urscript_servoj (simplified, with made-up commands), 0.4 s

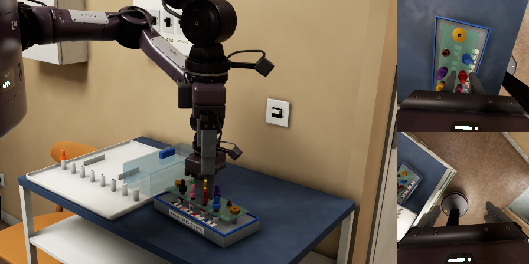R joints 136 32 -131 99 -72 35 148, 505 -200 355, 0 0 -100, 0 -100 0, 110. L joints 90 29 -119 78 -62 5 97, 536 187 83, 0 0 -100, -69 -72 0, 32. Torso joints 892. Base. Camera 452 -897 620, 6 95 -31, 100 -5 2
right: servoj([2.3660, 0.5647, -2.2830, 1.7241, -1.2493, 0.6055, 2.5896])
right: rq_move(0)
left: servoj([1.5657, 0.5070, -2.0720, 1.3660, -1.0742, 0.0885, 1.6932])
left: rq_move(180)
set_torso([0.892])
set_base([0.000, 0.000, 0.0000])

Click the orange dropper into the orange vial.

left: servoj([1.5654, 0.5119, -2.0730, 1.3688, -1.0733, 0.0873, 1.6907])
